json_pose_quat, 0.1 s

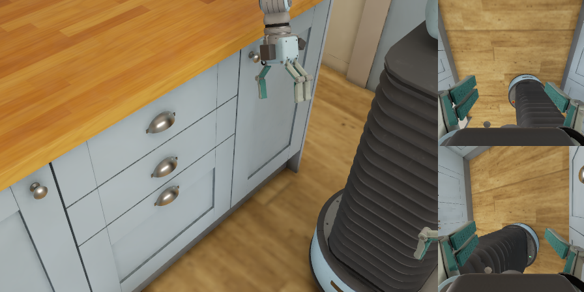R 332 -302 121, 29 43 -85, -5 -88 -47, 120. L 552 212 177, 0 0 -100, 0 -100 0, 120. Camera 1106 193 847, -53 -48 -70, -68 73 2
{"right": {"position": [0.332, -0.302, 0.121], "rotation": [0.234, -0.961, 0.059, -0.136], "gripper": 0.120}, "left": {"position": [0.552, 0.212, 0.177], "rotation": [0.000, 1.000, 0.000, -0.001], "gripper": 0.120}}

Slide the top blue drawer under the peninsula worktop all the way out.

{"right": {"position": [0.358, -0.265, 0.128], "rotation": [0.380, -0.873, 0.157, -0.262]}}
